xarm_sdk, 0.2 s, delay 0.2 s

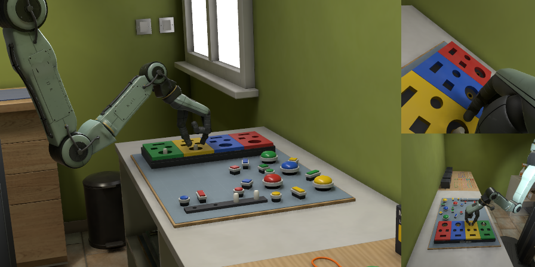R 486 325 78, 1 0 -100, 94 33 1, 12, tips 20 34 149, 21 78 150, 8 52 89, -14 48 79. Base. Camera 678 -1611 572, -9 97 -24, 100 8 -5
arm.set_servo_cartesian([486.4, 324.8, 78.2, 179.1, 0.1, 109.2])
arm.set_gripper_position(91)
arm.move_thumb(19.6, 33.9, 148.7)
arm.move_index(20.8, 78.5, 149.8)
arm.move_middle(7.8, 52.1, 89.5)
arm.move_ring(-13.9, 48.1, 79.2)
base.move(0.0, 0.0, 0.0)

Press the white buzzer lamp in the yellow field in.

arm.set_servo_cartesian([466.2, 316.4, 87.6, 179.7, -0.3, 109.2])
arm.set_gripper_position(86)
arm.move_thumb(19.5, 34.1, 148.7)
arm.move_index(20.7, 78.2, 149.7)
arm.move_middle(7.7, 52.3, 89.6)
arm.move_ring(-13.9, 48.1, 79.3)
